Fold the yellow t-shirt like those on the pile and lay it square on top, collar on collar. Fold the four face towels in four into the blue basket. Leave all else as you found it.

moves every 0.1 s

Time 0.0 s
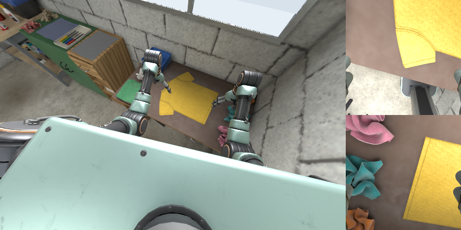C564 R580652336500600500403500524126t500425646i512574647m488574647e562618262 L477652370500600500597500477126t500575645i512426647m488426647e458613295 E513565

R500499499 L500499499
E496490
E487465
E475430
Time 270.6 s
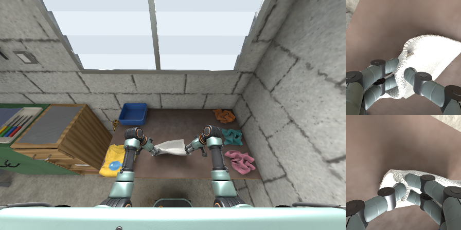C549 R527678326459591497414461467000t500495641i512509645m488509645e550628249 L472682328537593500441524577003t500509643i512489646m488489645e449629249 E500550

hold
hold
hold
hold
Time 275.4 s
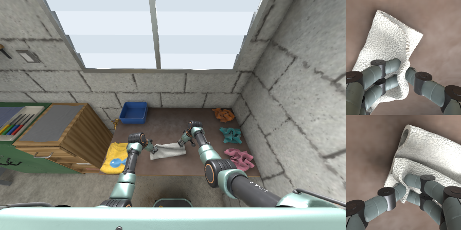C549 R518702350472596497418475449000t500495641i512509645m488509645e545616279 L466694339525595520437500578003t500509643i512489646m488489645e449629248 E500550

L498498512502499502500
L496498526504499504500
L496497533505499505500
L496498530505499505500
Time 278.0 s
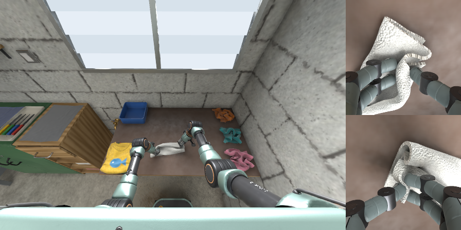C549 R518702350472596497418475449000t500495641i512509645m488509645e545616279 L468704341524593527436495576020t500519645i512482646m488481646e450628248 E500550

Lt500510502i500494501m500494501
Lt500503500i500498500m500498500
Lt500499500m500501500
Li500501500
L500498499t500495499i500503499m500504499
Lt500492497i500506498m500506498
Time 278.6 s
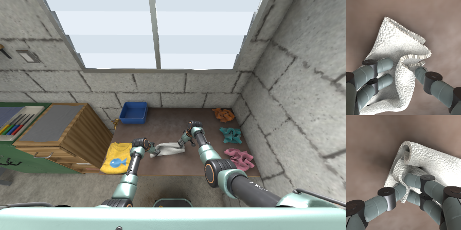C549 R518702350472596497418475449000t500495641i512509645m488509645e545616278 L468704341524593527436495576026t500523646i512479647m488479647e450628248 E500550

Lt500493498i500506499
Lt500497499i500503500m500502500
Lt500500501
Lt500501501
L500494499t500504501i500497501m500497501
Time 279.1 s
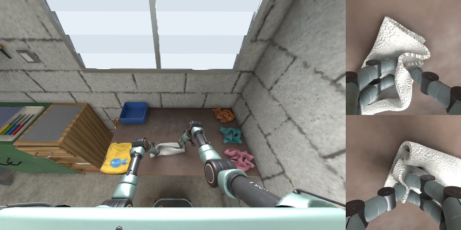C549 R518702350472596497418475449000t500495641i512509645m488509645e545616278 L468704340524593527436495576018t500518645i512484646m488483646e450628248 E500550

L500488499t500508501i500492501m500493501
L500486500t500510501i500489501m500490501
L499486500499499500500t500508500i500490500m500491500
L497485501495494501500t500505500i500494500
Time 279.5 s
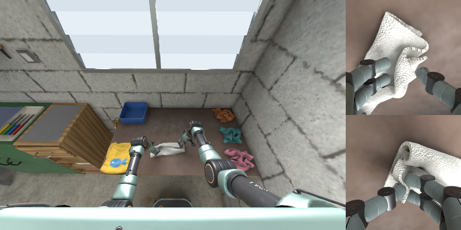C549 R518702350472596497418475449000t500495641i512509645m488509645e545616279 L467699341524594526435495576037t500527645i512474647m488474647e451628248 E500550

L494485503491489501500
L493485504488487502500
L492485504487486502500
L493485504488486502500
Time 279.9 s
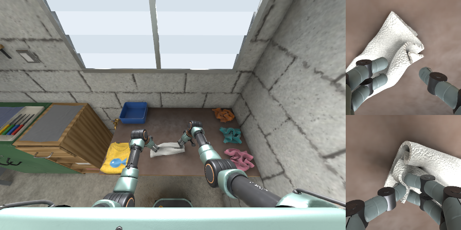C549 R518702350472596497418475449000t500495641i512509645m488509645e545616279 L465693342518597516423504564040t500529645i512472647m488472646e451627254 E500550

L493486503488486502500
L493486503488487501500
L493486503489488501500
L495490502493492501500
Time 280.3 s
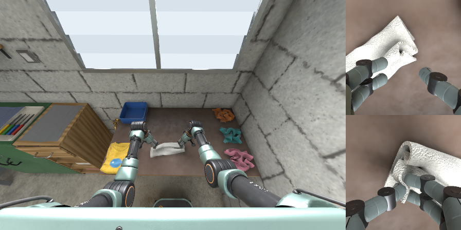C549 R518702350472596497418475449000t500495641i512509645m488509645e545616278 L462688343514599502412512547040t500529645i512472647m488472646e450625262 E500550

hold
hold
L501499498500500500500
L501500499500501500500t500497500i500503500m500503500
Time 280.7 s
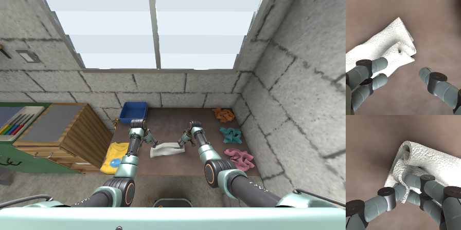C549 R518702350472596497418475449000t500495641i512509645m488509645e545616278 L461687344514599500411512544040t500529645i512472647m488472646e450625264 E500550

L501502502499506500500t500495499i500504499m500504499
L501505505499512500500t500498500i500502500m500503500
L501506506499516499500t500494499i500505499m500505499
L502506506499517499500t500501501i500500501m500500501
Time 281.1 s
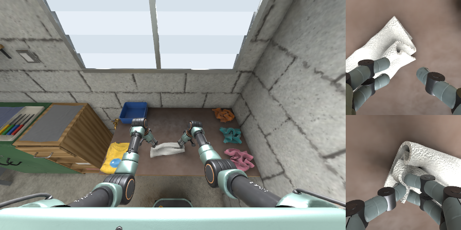C549 R518702350472596497418475449000t500495641i512509645m488509645e545616278 L462689346514599496420514559031t500524645i512476646m488476646e449622270 E500550

L502506505499516500500
L502506505499516500500
L502506505499516500500t500501500i500499500
L501506506499516499500
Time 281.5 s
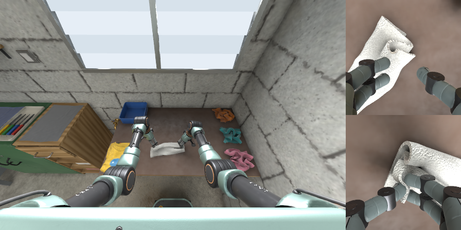C549 R518702350472596497418475449000t500495641i512509645m488509645e545616278 L462692348513599491434515573034t500526646i512475647m488475647e449620274 E500550

L502506505499516499500
L501506506499516500500
L502506506499516500500
L502506505499516500500
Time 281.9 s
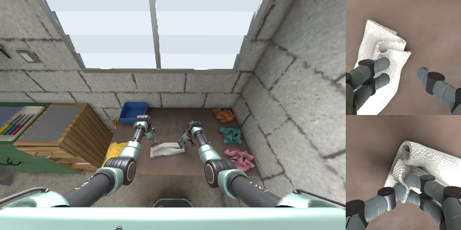C549 R518702350472596497418475449000t500495641i512509645m488509645e545616278 L463695351511598487452517586034t500526645i512475647m488475647e450615282 E500550

L502508502499514500500
L502511500499513500500
L502513499499512500500
L502513499499511500500
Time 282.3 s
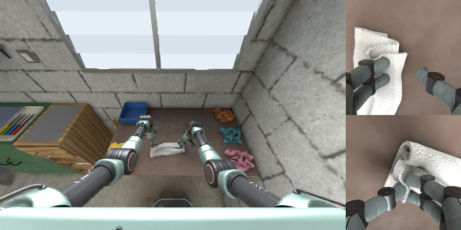C549 R518702350472596497418475449000t500495641i512509645m488509645e545616278 L464700351508598483470519594034t500526645i512475647m488475647e450610289 E500550

L501509497500507501500
L501506495
L502505493
L502503494
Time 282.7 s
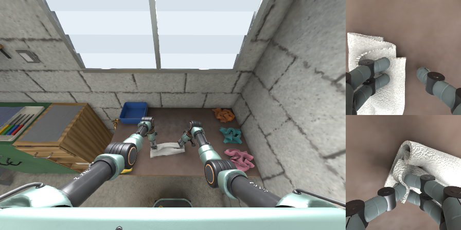C549 R518702350472596497418475449000t500495641i512509645m488509645e545616278 L464704350506598482476519595034t500526645i512475647m488475647e451607292 E500550

L501501495
L500500497
hold
hold
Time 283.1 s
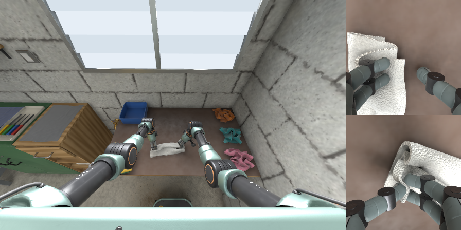C549 R518702350472596497418475449000t500495641i512509645m488509645e545616278 L464705350506598482476519595034t500526645i512475647m488475647e451607292 E500550

hold
Lm500500499
L500497497
L499497496
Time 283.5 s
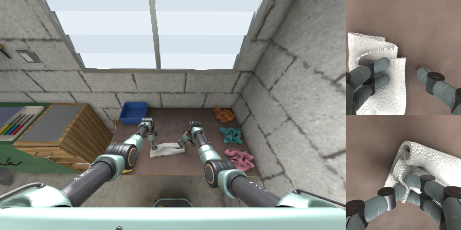C549 R518702350472596497418475449000t500495641i512509645m488509645e545616278 L464705350506598482476519595034t500526645i512475647m488475646e451607291 E500550

hold
L500498498
Lm500500501
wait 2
L500499498
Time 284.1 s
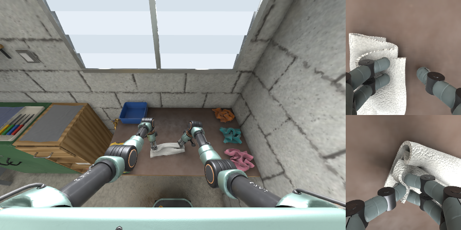C549 R518702350472596497418475449000t500495641i512509645m488509645e545616278 L464705349506598482476519595034t500526645i512475647m488475647e451608290 E500550

L500500498
L500500498
L500500498
L500500498
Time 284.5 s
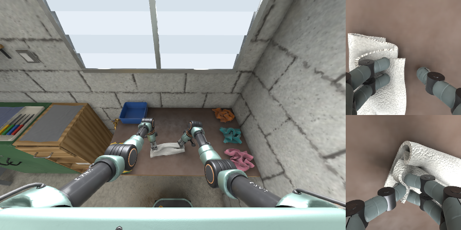C549 R518702350472596497418475449000t500495641i512509645m488509645e545616278 L464705349506598482476519595034t500526645i512475647m488475647e451608291 E500550

L500500498
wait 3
Lt500498499i500502499m500502499
L500500497t500493498i500506498m500506498
Lt500497499i500502499m500503499
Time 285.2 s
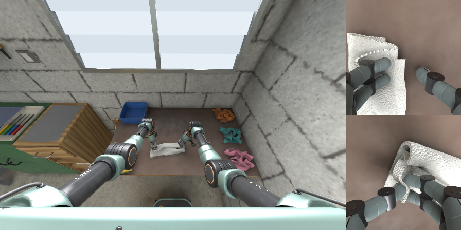C549 R518702350472596497418475449000t500495641i512509645m488509645e545616278 L464706349506598482476519595031t500524645i512476646m488476646e451607292 E500550

Lt500493498i500506499m500506499
Lt500502501i500500501m500500501
L500499498t500498500i500502500m500502500
Lt500502502i500500501m500501501
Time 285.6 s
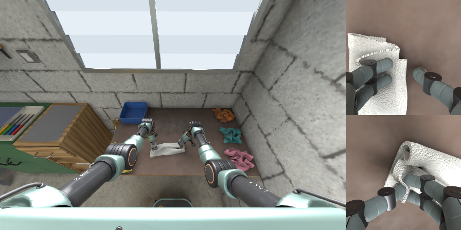C549 R518702350472596497418475449000t500495641i512509645m488509645e545616278 L465706349506598482476519595025t500521644i512479646m488478646e451607292 E500550

L500500497t500497499i500503499m500504499
Lt500501501i500501501m500501501
Lt500495499i500504499m500504499
Lt500500501i500502501m500502501
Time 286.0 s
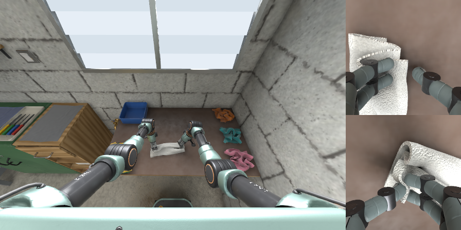C549 R518702350472596497418475449000t500495641i512509645m488509645e545616278 L465706349506598482476519595022t500519645i512481646m488479646e451608291 E500550

L500500497t500496499i500503499m500504499
Lt500490496i500509497m500510497
L500499498t500499500i500501500m500502500
Lt500495499i500505499m500505499
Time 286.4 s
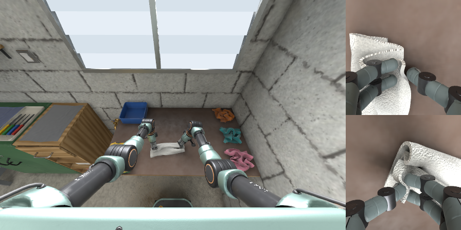C549 R518702350472596497418475449000t500495641i512509645m488509645e545616278 L465706349506598482476519595012t500514643i512485645m488484645e451608291 E500550

L499499498t500489496i500510497m500509497
L500500497t500478489i500518493m500517493
L500500496t500479489i500517493m500517493
Lt500488494i500511496m500511496
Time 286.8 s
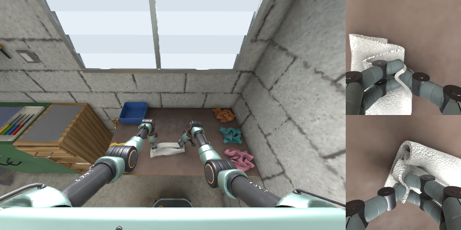C549 R518702350472596497418475449000t500495641i512509645m488509645e545616278 L465706348506598482476519595000t500504640i512493643m488492642e451609290 E500550

Lt500493498i500507498m500507499
L500499498t500496499i500505499m500504500
Lt500499501i500502500m500502501
L500500498t500501501i500501500m500500501
Lt500502502i500500501m500499501
